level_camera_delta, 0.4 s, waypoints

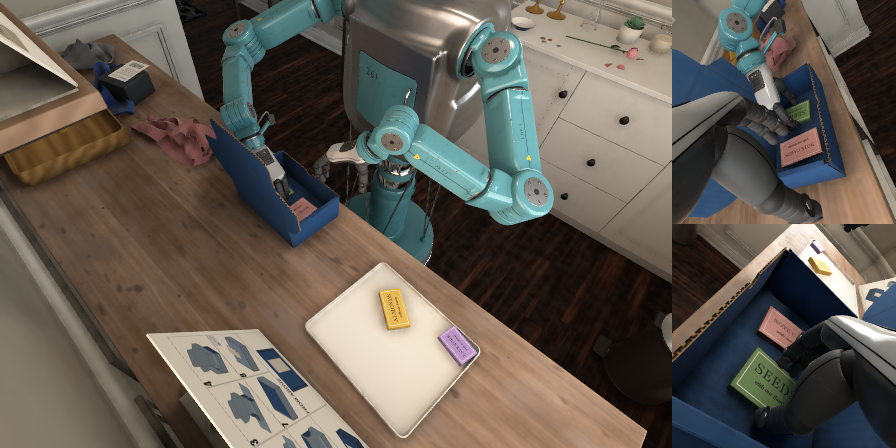R -143 752 678, 0 100 0, 62 0 -79, 49, tips 16 14 125, 21 78 125, 3 78 125. L 34 620 596, 0 100 0, 91 0 -42, 79, tips 15 0 124, 22 -94 126, 4 -94 126. Base. Camera 1575, 2 80 60, 100 -3 0

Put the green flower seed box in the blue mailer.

R500503500500500500511t500493500i500506500m500506500 L499500500500500499501t500500500i500500500m500500500 B500500500
